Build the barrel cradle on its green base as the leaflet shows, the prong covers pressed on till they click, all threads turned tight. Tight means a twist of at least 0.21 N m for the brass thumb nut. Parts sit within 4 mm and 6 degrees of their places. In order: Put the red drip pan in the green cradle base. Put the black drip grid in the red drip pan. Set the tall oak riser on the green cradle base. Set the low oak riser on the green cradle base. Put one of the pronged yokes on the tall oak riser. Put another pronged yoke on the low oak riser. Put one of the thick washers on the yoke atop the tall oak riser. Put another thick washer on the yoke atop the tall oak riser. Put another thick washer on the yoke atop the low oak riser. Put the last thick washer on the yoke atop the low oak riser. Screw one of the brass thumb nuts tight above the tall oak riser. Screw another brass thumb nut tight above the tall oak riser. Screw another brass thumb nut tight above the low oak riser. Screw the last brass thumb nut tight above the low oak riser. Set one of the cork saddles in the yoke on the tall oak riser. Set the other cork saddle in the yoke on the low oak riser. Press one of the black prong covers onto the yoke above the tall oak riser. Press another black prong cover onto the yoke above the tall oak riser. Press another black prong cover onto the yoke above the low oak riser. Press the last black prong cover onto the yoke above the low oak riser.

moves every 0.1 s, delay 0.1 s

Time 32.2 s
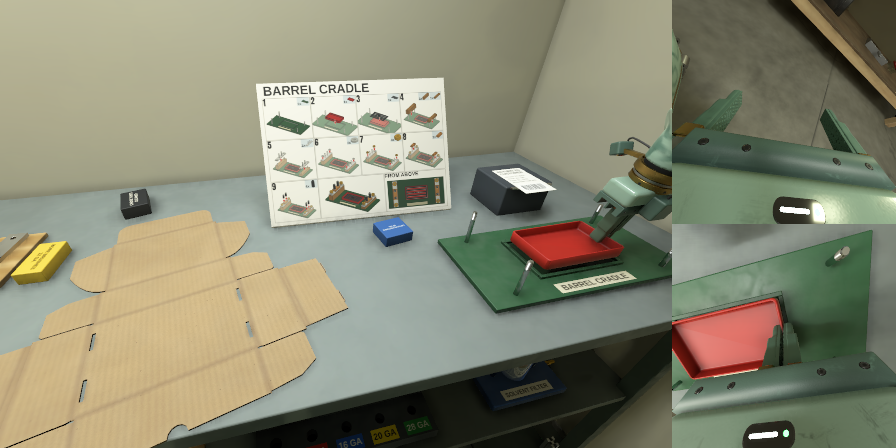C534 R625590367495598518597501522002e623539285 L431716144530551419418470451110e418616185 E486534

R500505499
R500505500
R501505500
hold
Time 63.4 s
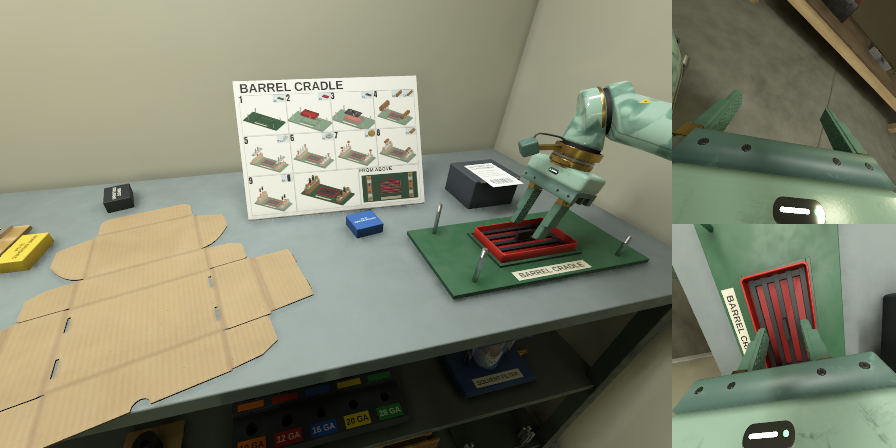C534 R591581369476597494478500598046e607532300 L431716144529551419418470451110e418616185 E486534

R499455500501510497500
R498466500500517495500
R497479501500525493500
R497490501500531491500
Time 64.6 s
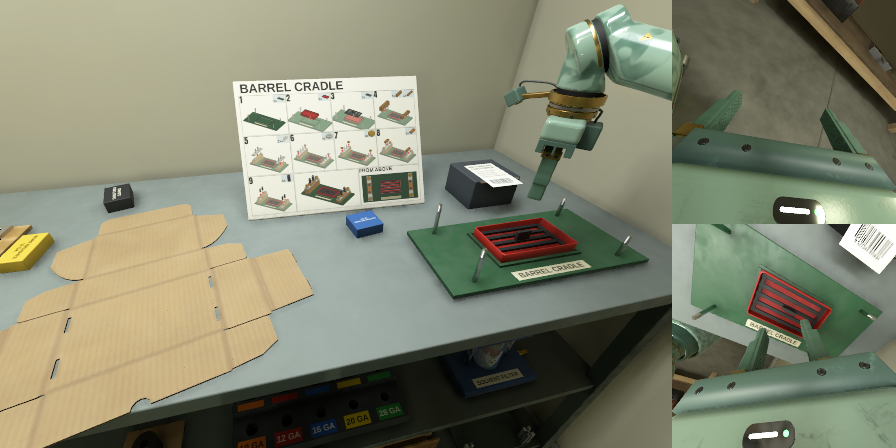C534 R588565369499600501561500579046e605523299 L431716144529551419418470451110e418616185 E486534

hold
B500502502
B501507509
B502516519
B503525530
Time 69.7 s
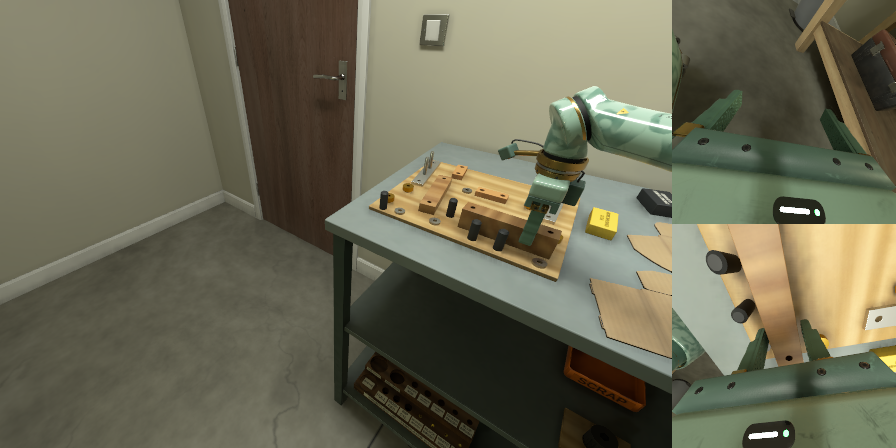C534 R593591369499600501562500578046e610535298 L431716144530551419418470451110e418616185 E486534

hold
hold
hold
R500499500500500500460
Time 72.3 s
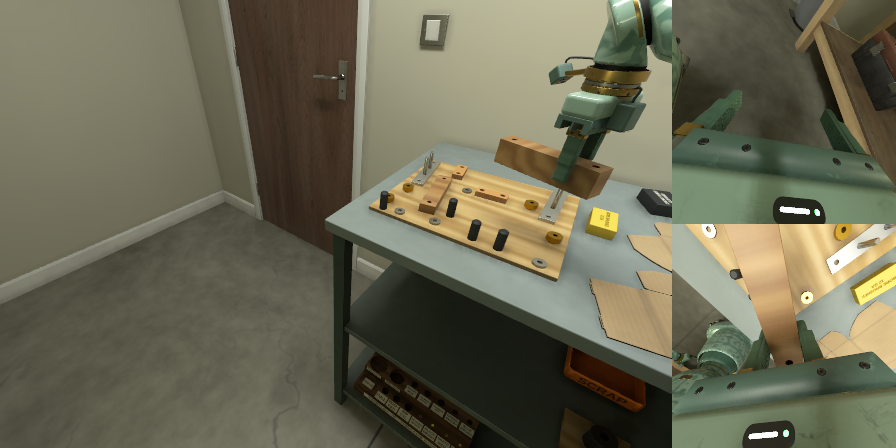C534 R597557365500600501593500536036e608520296 L431716144529551419418470451110e418616185 E486534

R504498496501514500500
R502499498500508500500
hold
hold
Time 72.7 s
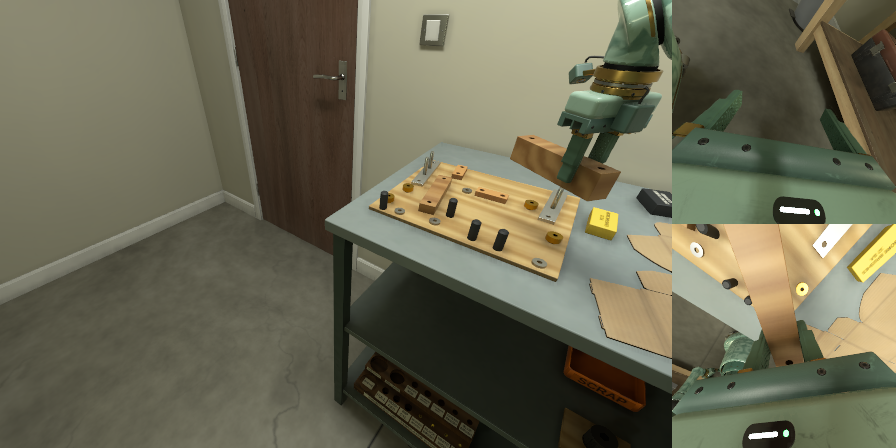C534 R598557364499600501597500523036e609521295 L431716144529551419418470451110e418616185 E486534

hold
hold
B500497495
R500499499501500500500 B501492485
B501486474
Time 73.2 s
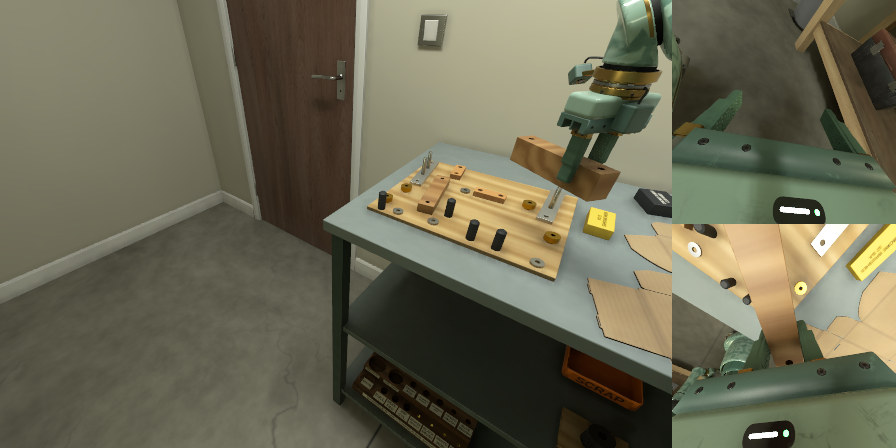C534 R598557364500600501597500523036e610521295 L431717144530551419418470451110e419616185 E486534

B501481464
B501475454
B501471445
R501499500 B501467438
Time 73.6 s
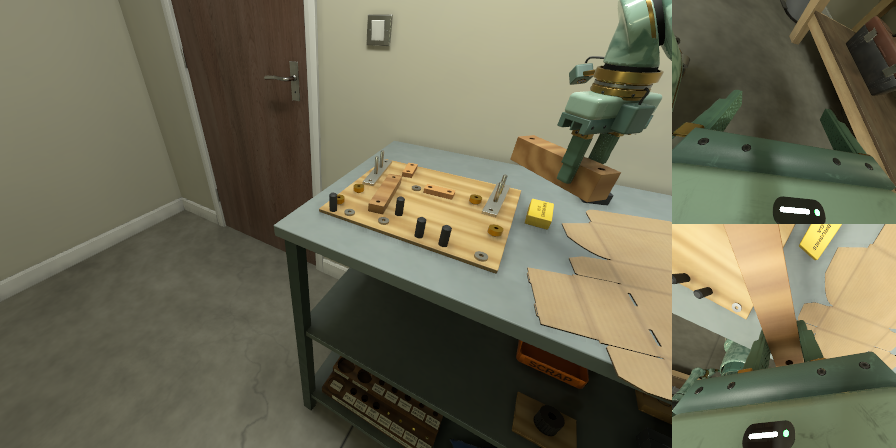C534 R598557364500600501597500523036e610521294 L431716144530551419418470451110e419616185 E486534

B501463431
B501459425
B500458421
B500457419
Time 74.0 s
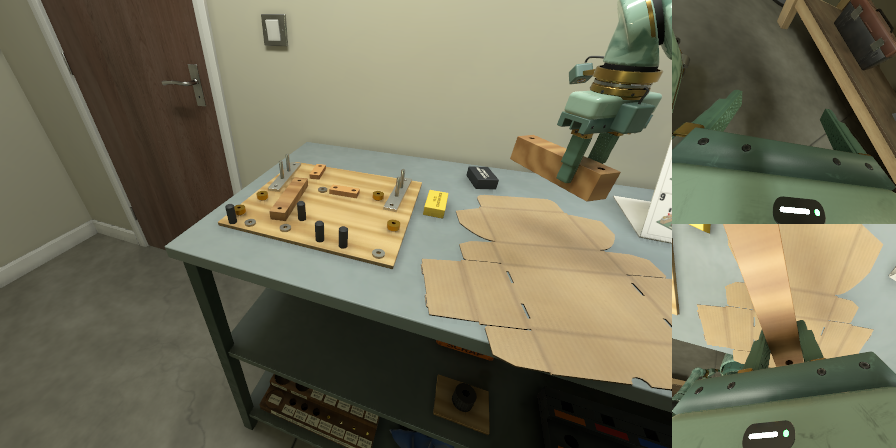C534 R598557364500600501597500523036e609521294 L430716143530551419418469451110e418616185 E486534

B500456418
B501456419
B501457420
B501460424
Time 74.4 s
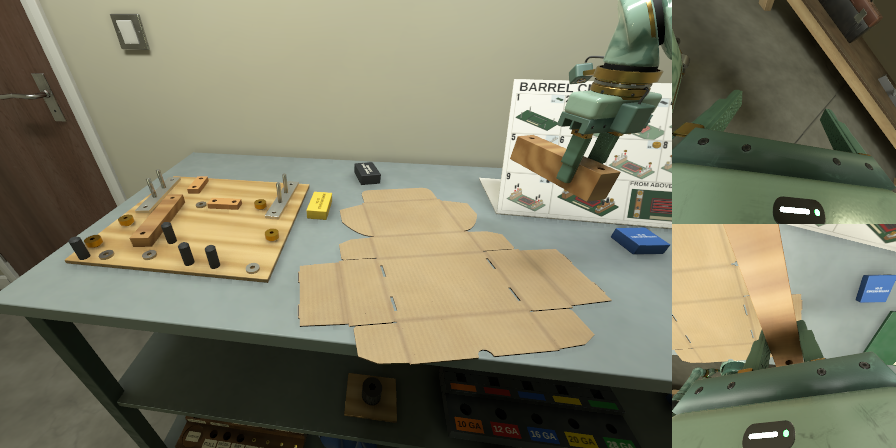C534 R598557364499600501597500523036e609521294 L430716143529551419418469451110e418616185 E486534

B500462429
B500465435
B501470443
B501475451
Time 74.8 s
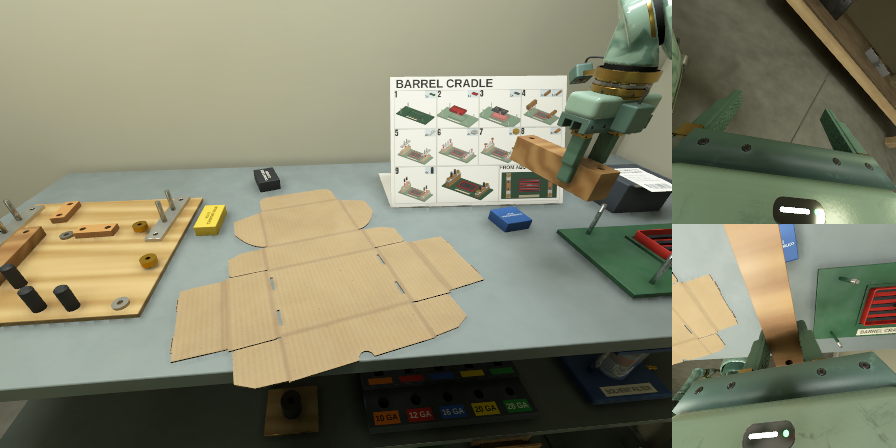C534 R598557364499600501597501523036e609521294 L430716144529551419418469451110e418616185 E486534

B501479461
B501484472
B501490482
hold
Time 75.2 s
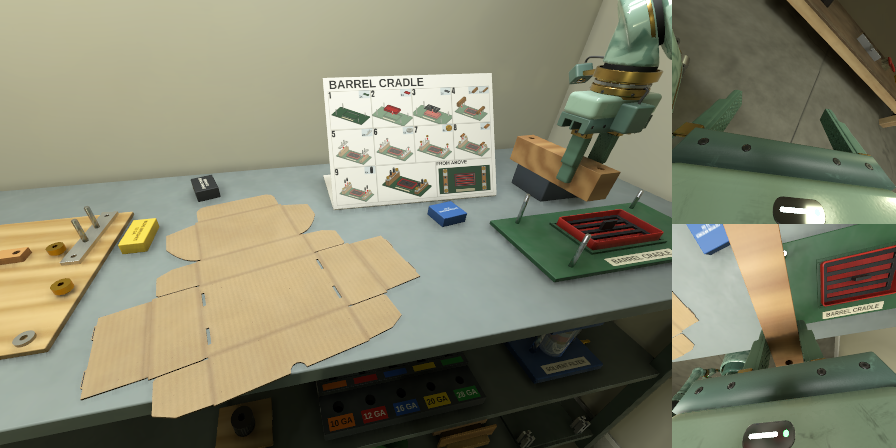C534 R598557364499600501597501523036e609521294 L430716144529551419418469451110e418616185 E486534

hold
hold
hold
hold
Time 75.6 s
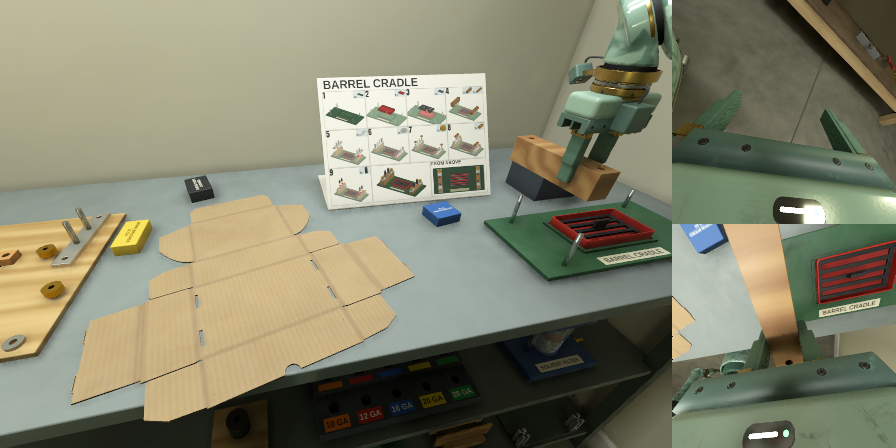C534 R598557364500600501597500523036e609521294 L431716144529551419418470451110e418616185 E486534

hold
hold
R501505498
R503512497
R505521495501501500500
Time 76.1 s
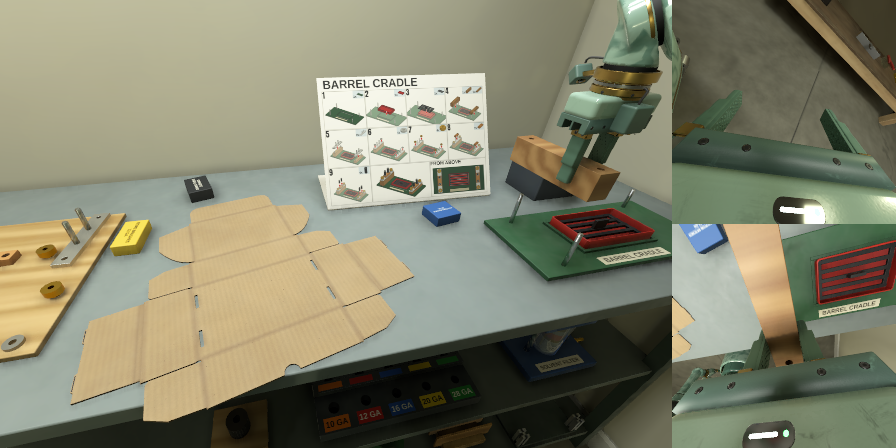C534 R598559364500600501597500523036e611522294 L431716144529551419418470451110e419616185 E486534

R506526493
R506523494501501501500
R504514496500501501500
R501505498
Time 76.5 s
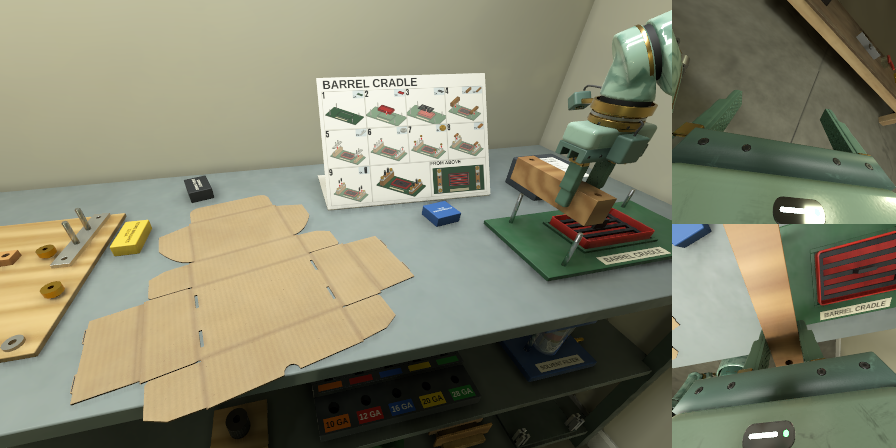C534 R601569362499600502598500521036e616528291 L431716144529551419418470451110e418616185 E486534

R500501499
R500499499
hold
hold
hold
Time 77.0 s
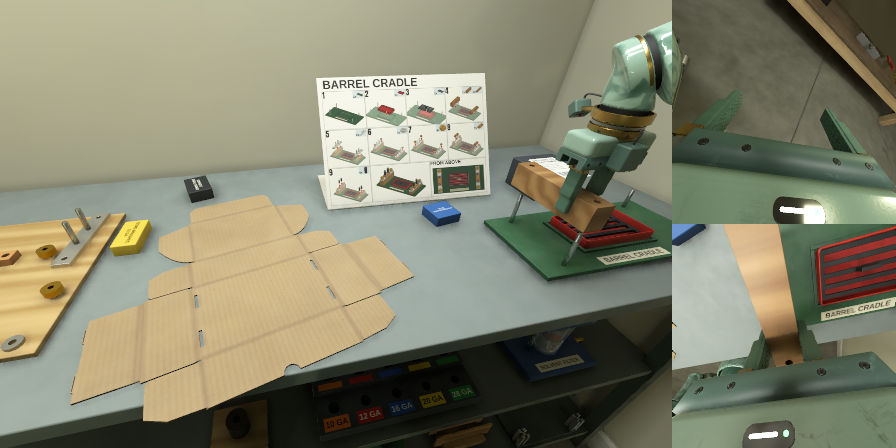C534 R601570362499600502598501521036e616528291 L431716144529551419418470451110e418616185 E486534

R500501499
R500503499
R500505499
R500505499
R500505499
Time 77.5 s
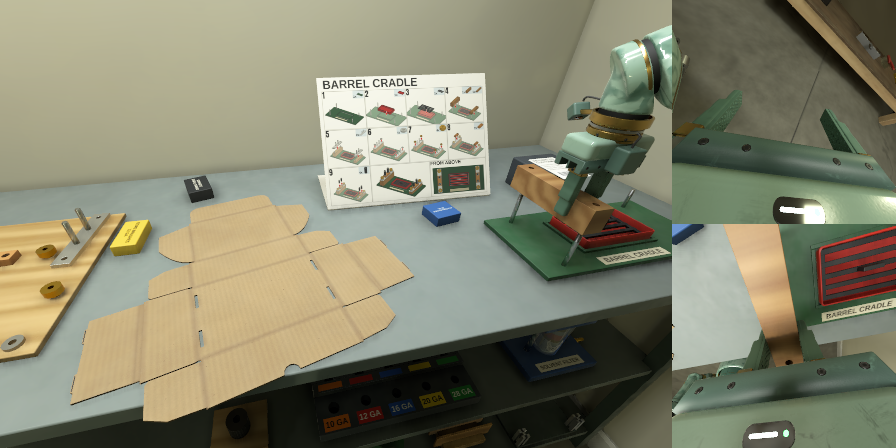C534 R601572361499600502598500521036e616529291 L431716144529551419418470451110e418616185 E486534

R500504499
R500504499
R500505499
R500505500
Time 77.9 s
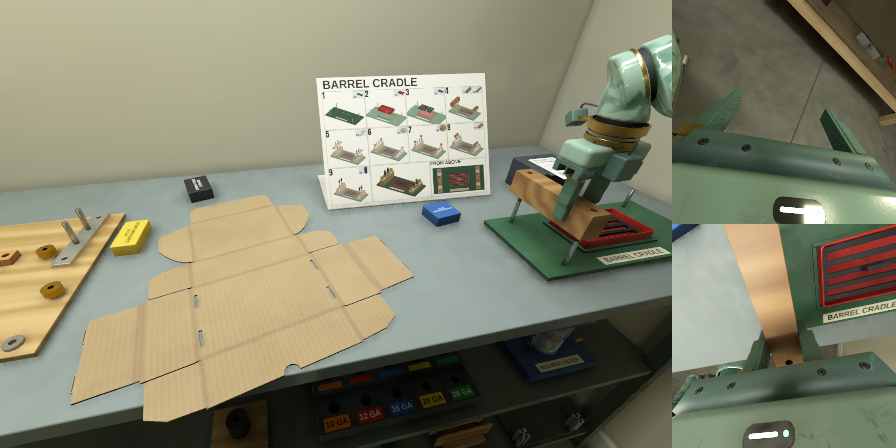C534 R601574361499600502598500521036e617530290 L431716144529551419418470451110e418616185 E486534

R500504500
R500504500
R500505499
R500505499
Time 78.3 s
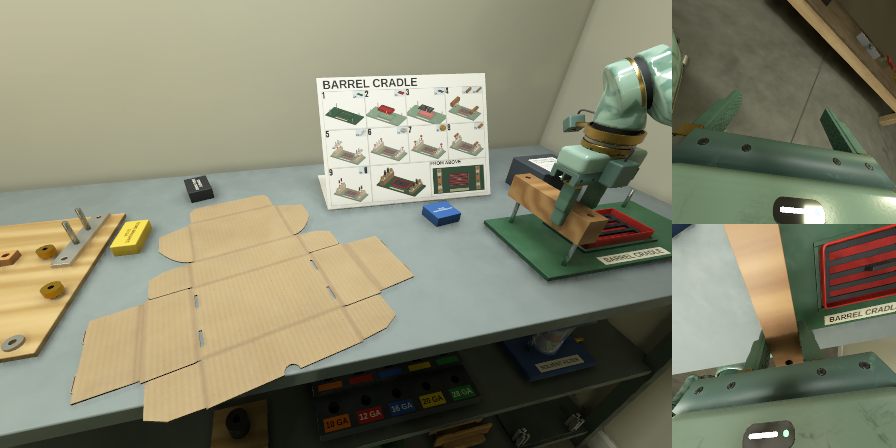C534 R601576361499600502598500521036e617532290 L431716144529551419418470451110e418616185 E486534

R500504500
R500504500
R500505499
R500505499
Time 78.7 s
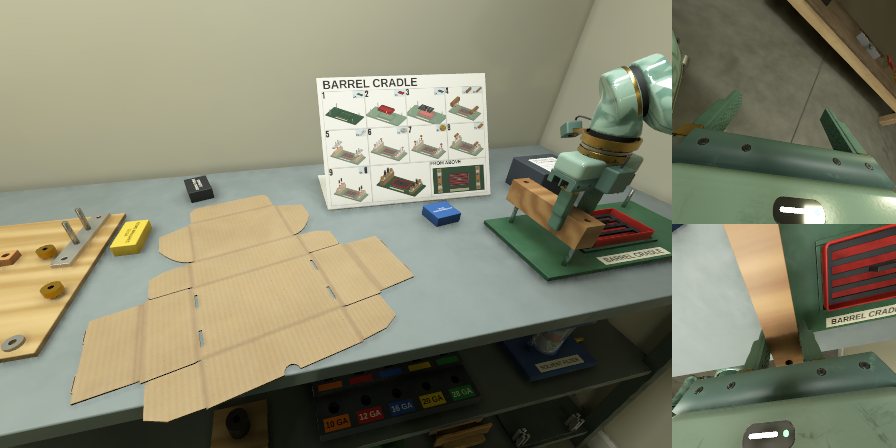C534 R601579361499600502598500521036e618533290 L431716144529551419418470451110e418616185 E486534

R500505500
R500504500
R500504499
R500505499
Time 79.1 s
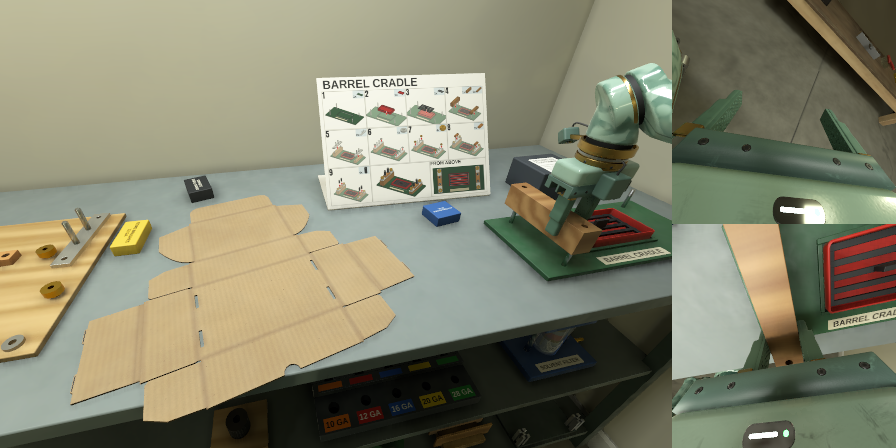C534 R601581361499600502598500521036e618534290 L431716144529551419418470451110e418616185 E486534

R499505500
R499504500
R500504500
R500505499
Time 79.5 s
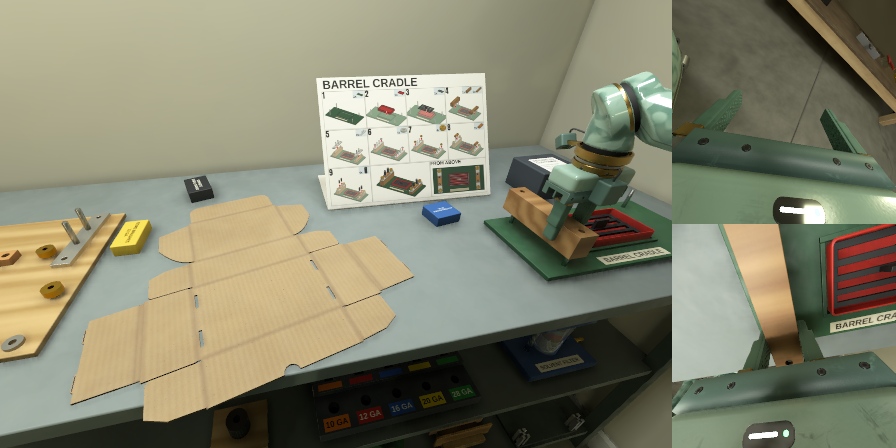C534 R601584361499600502598500521036e618535290 L431716144529551419418470451110e418616185 E486534

R500505499
R500504499
R500504500
R500504500
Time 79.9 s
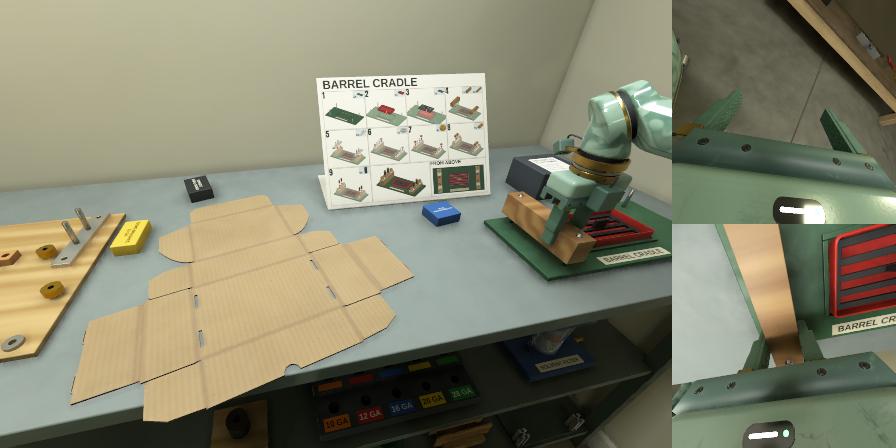C534 R601586361499600502598500521036e618536290 L431716144529551419418470451110e418616185 E486534

R500505500
R500505499
R500505499
R500504500
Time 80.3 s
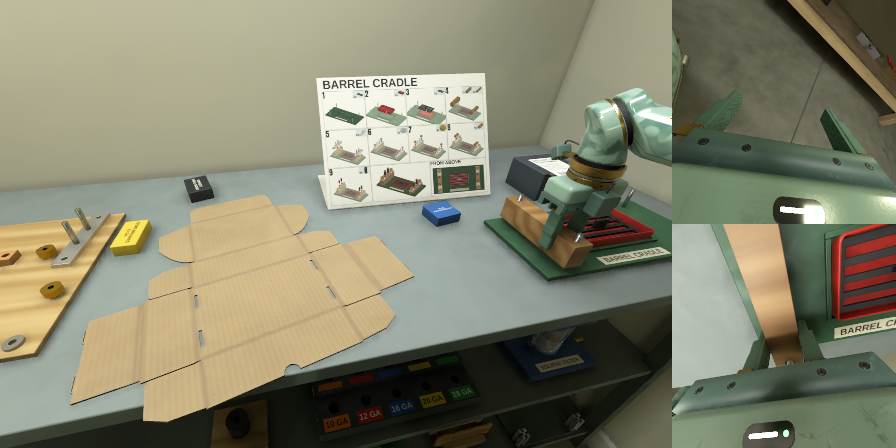C534 R601589361499600502598500521036e619537290 L431716144529551419418470451110e418616185 E486534

R500504500
R500503499
R500501499
hold
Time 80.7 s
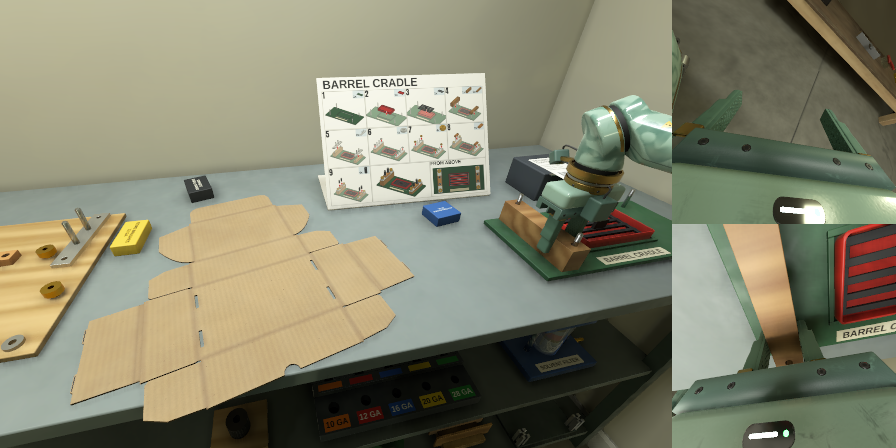C534 R601591361499600502598500521036e619537290 L431716144529551419418470451110e418616185 E486534

hold
R500501500501500500510
hold
hold
hold
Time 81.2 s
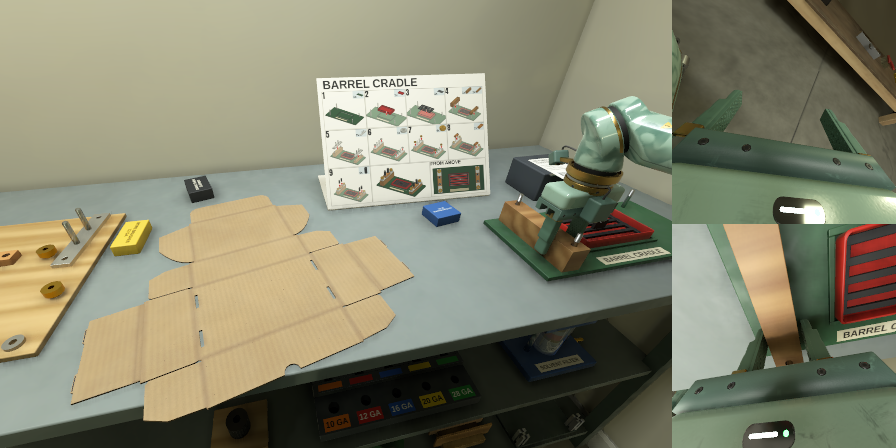C534 R601591361499600502598500521046e619537290 L431716144529551419418470451110e418616185 E486534

R500499499500500500500
hold
R500499500
hold
R500494500
R500486499
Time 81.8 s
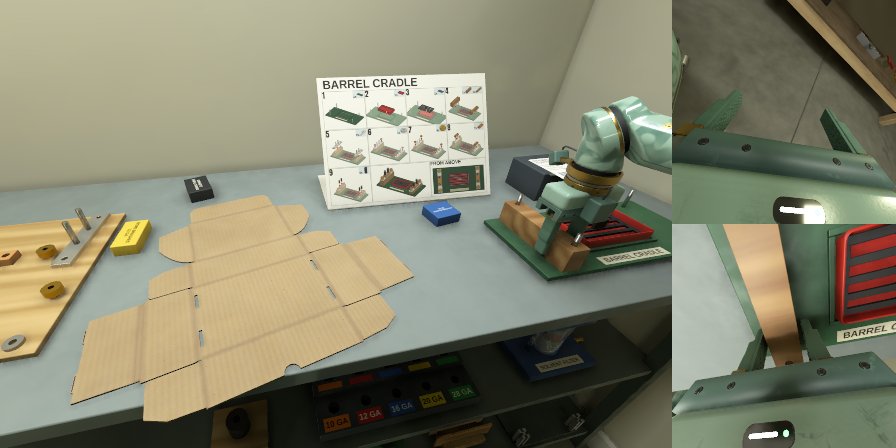C534 R601591361499600502598500521046e619537290 L431716144529551419418470451110e418616185 E486534

R499474499500501500500
R497461500500502500500
R489458500500507500500
R478465499500515500500
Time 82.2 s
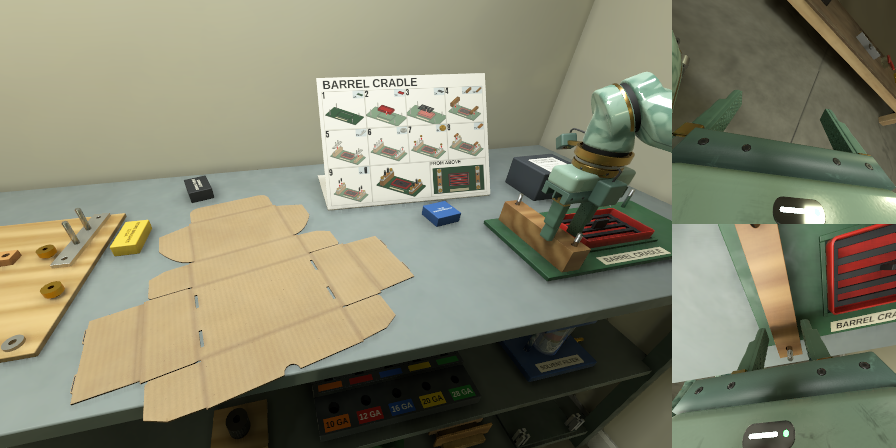C534 R600578361499600502598501519046e617532291 L431716144529551419418470451110e418616185 E486534

R466478498499523500500
R456489498499531500500
R453497498499533500500
R456499498500530500500
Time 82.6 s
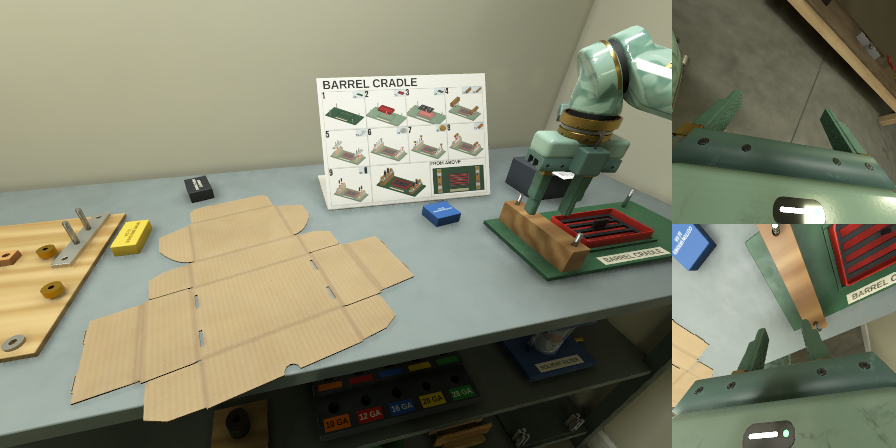C534 R585570361500600501598501482046e612529295 L431716144529551419418470451110e418616185 E486534

R465500498500524500500
R477500498500517500500
R488500499500509500500
hold
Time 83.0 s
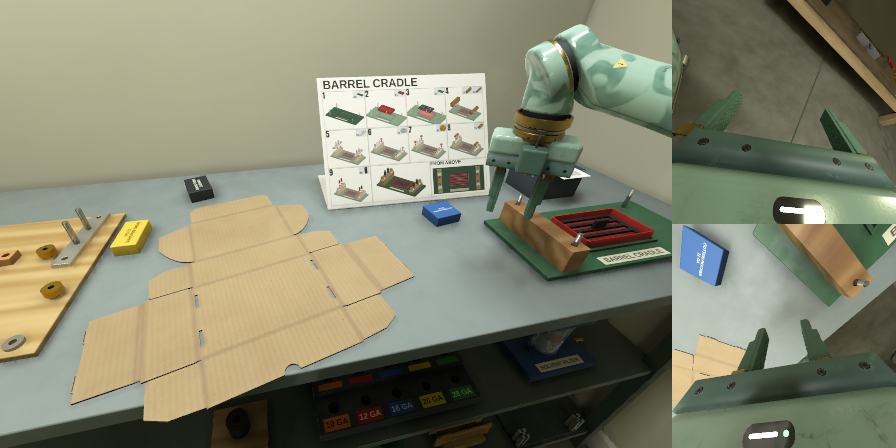C534 R572570360500600501588500453046e608530299 L431716144530551419418470451110e419616185 E486534

hold
R500499499500500501500
hold
hold
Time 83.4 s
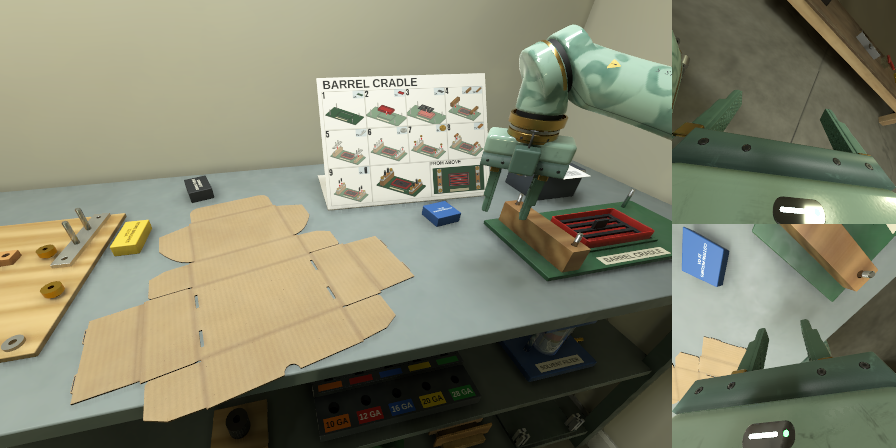C534 R571570360500600501587501452046e608530299 L431716144529551419418470451110e418616185 E486534

B501502502
B503508509
B506517520
R498499500 B508526532
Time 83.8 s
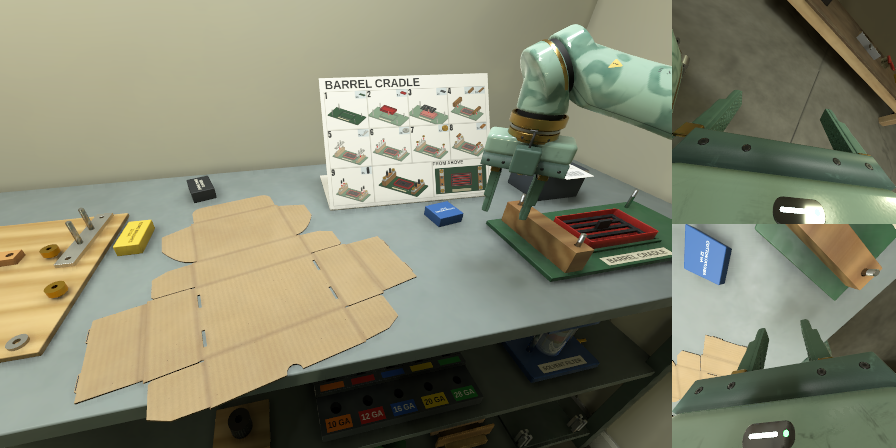C534 R571571360499600501587501452046e605530300 L430716144529551419418469451110e417616185 E486534

B511535542
B513543550
B515550559
B516556566
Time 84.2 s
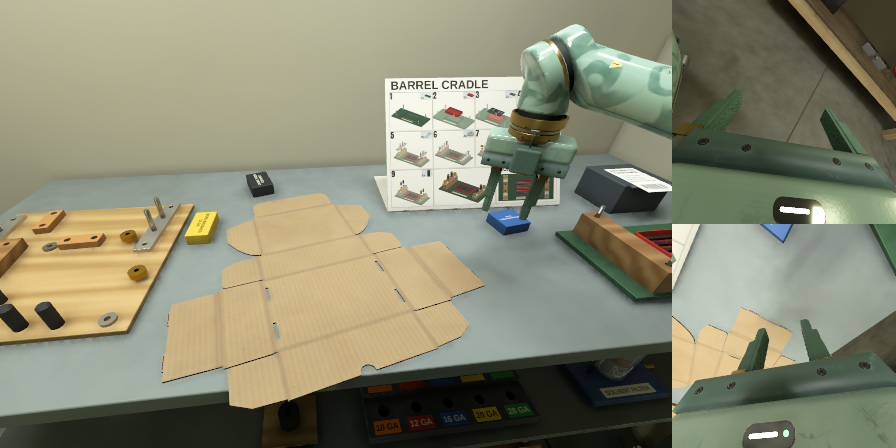C534 R571571360499600501588501452046e602530301 L430716144529551419418469451110e415616183 E486534

B517562572
B518565575
B519567578
B519568581
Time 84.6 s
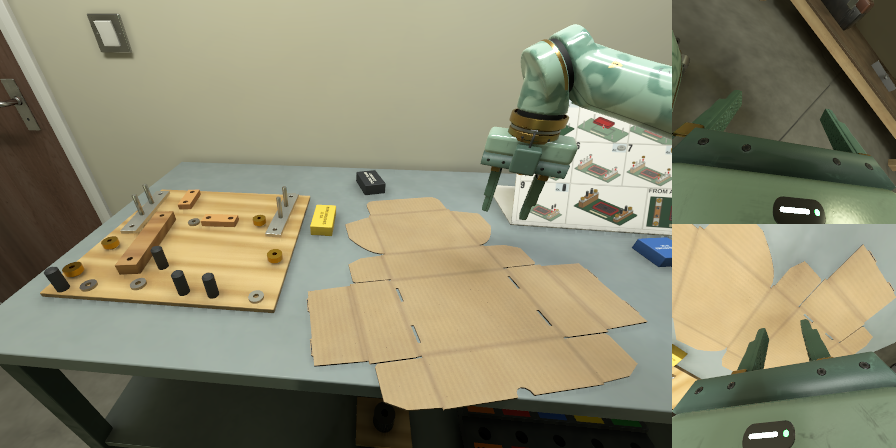C534 R571571360499600501588501452046e601530302 L430716144529551419418470451110e415616183 E486534

B519568580
B518566578
B518563574
B517559569
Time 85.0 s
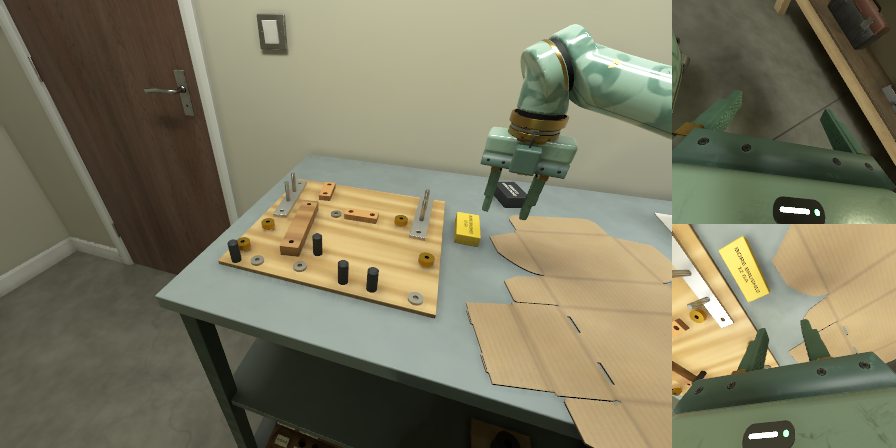C534 R571571360500600501588501452046e602530301 L431716144530551419418470451110e416616183 E486534

B516554563
B514548556
B512540547
B510531537
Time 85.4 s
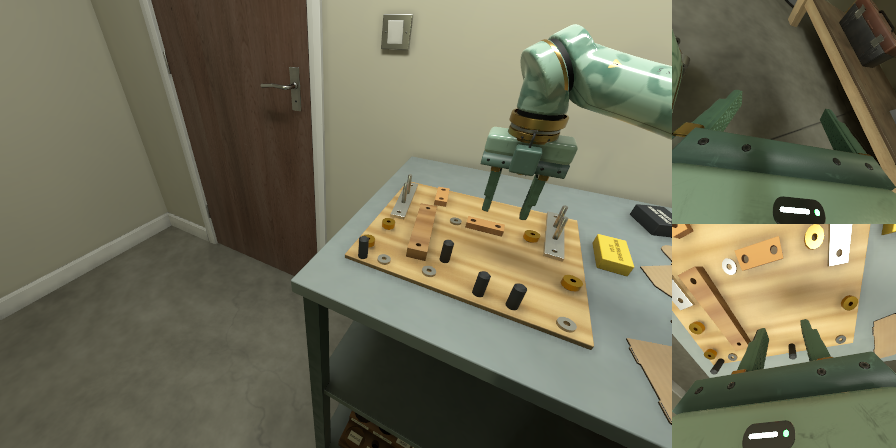C534 R571570360500600501588501452046e605530300 L431716144530551419418470451110e417616184 E486534

B507522527
B504514516
hold
hold
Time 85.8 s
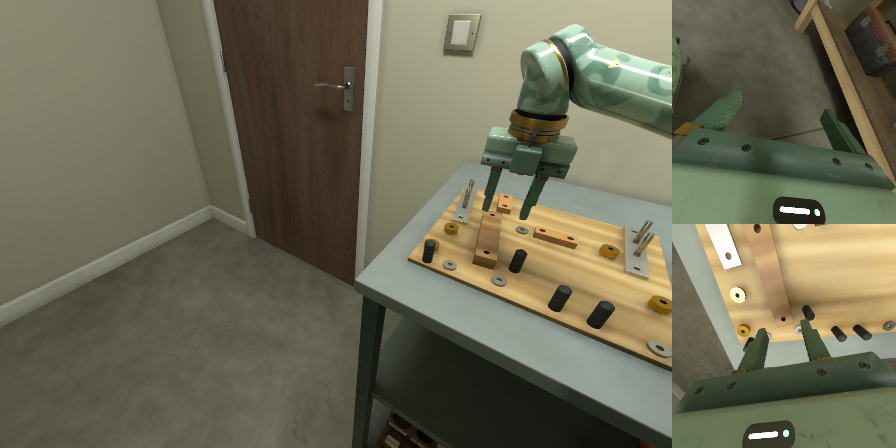C534 R571570360500600501587501452046e609530299 L431716144530551419418470451110e419616185 E486534

hold
hold
hold
hold
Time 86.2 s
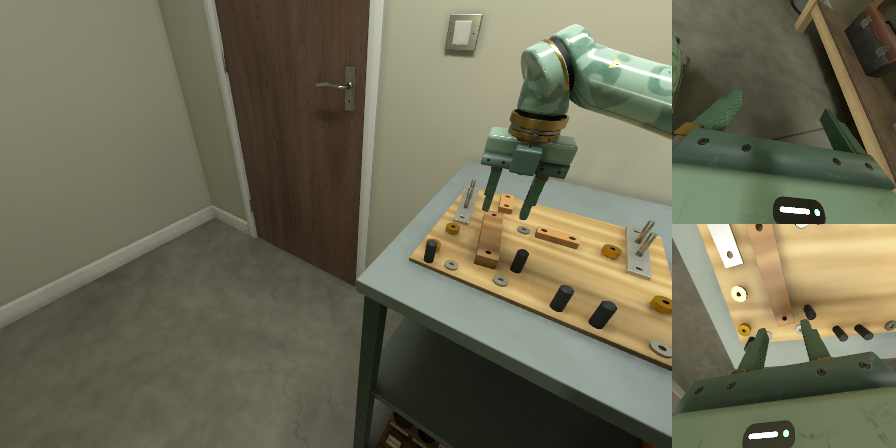C534 R571570360499600501588501452046e608530299 L431716144530551419418470451110e419616185 E486534

hold
R502500505500499500500
R504500512
R507502522500498500500
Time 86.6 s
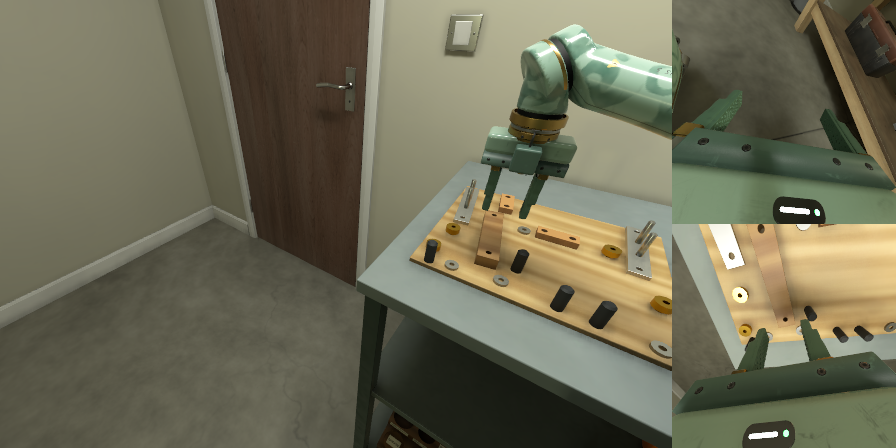C534 R572571362499600501588501452046e607530300 L431716144529551419418470451110e418616185 E486534

R509505527500497500500
R509511523
R507517516
R504516508
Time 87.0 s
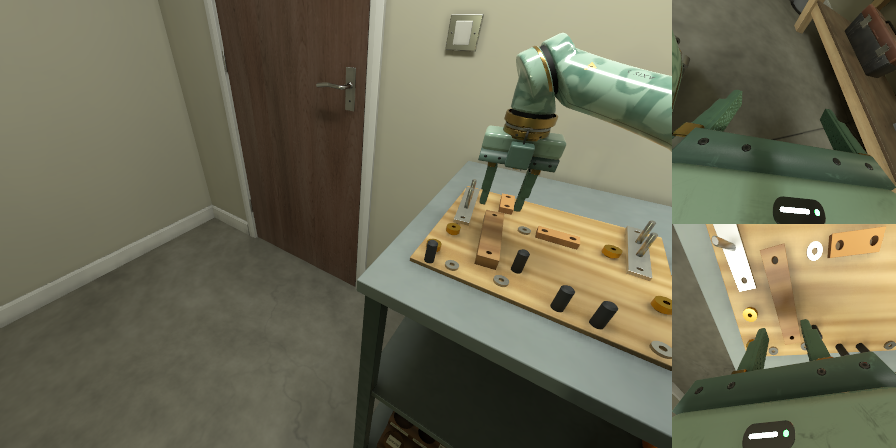C534 R575575372499600500589501455046e601531304 L431716144529551419418470451110e418616185 E486534

R501510503501499500500
R500504500
hold
R500500500
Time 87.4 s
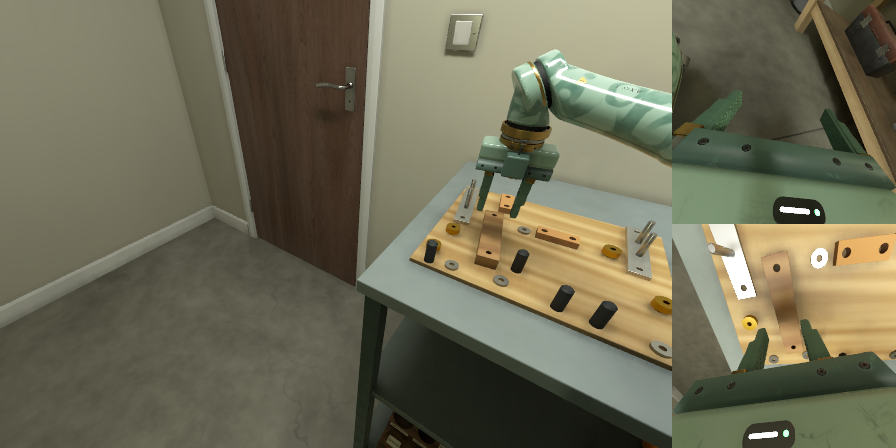C534 R576578373499600501590501456046e601533304 L431716144529551419418470451110e418616185 E486534

hold
hold
hold
R501503499
R502508499
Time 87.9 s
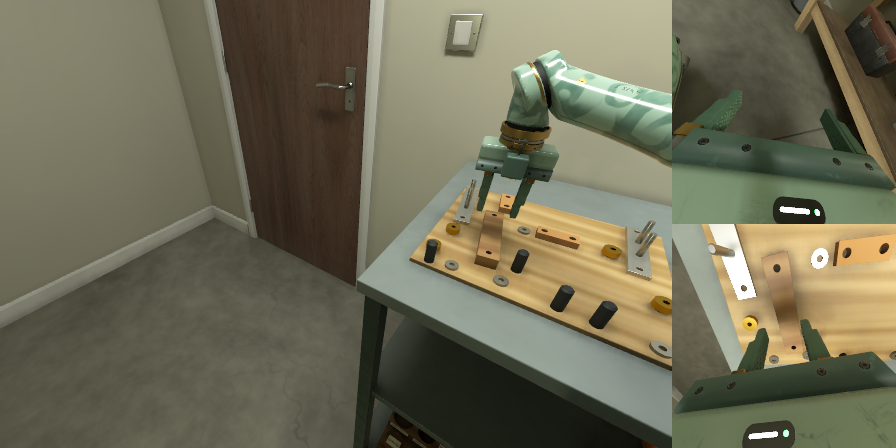C534 R576579373499600501590501455046e601533304 L431716144529551419418470451110e419616185 E486534

R503516500500501500500
R503521500500502500500
R502524500
R501522500
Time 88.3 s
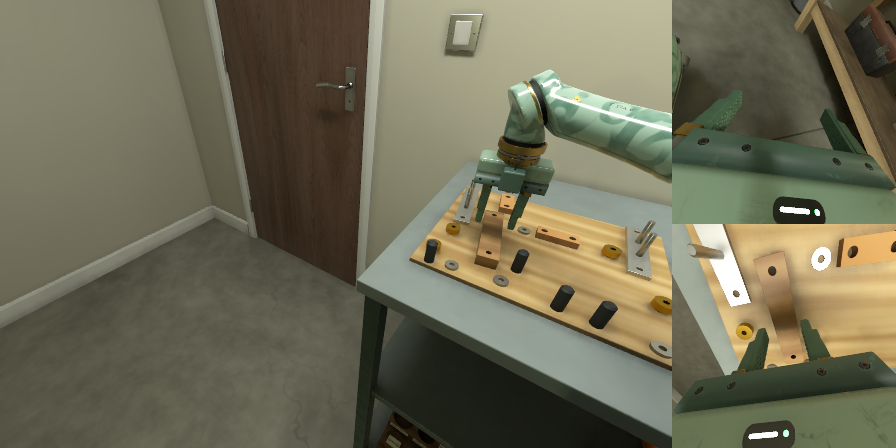C534 R577587373499600501589501454046e602537304 L431716144530551419418470451110e418616185 E486534

R501519499
R500515499
R500510500
R500505500
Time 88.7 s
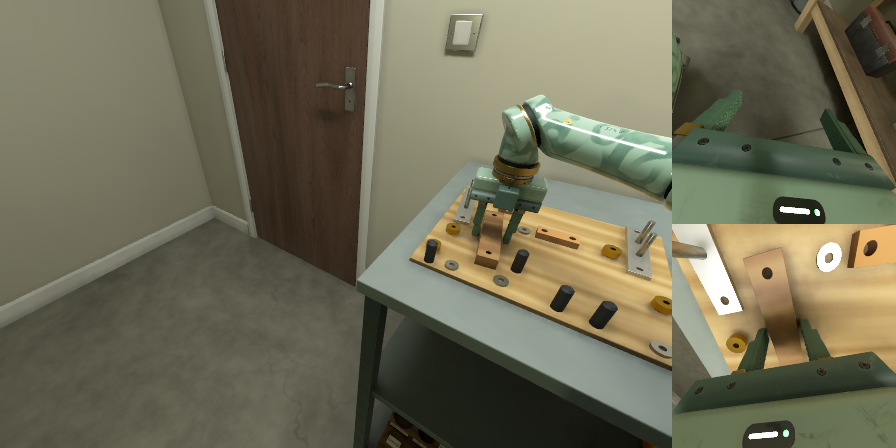C534 R577594373499600501589501454046e603540304 L431716144529551419418470451110e418616185 E486534

hold
R500500499
hold
hold
R500499500500500500460
